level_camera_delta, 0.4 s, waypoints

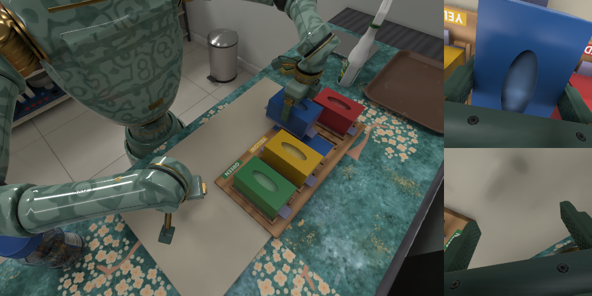R -113 523 208, -5 95 30, -99 -1 -16, 95. L 209 500 470, -1 100 0, 70 0 71, 82. Base. Camera 609, -2 83 55, 100 2 0

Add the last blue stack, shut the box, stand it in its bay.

R500500500 L525499475500501500490 B500501501
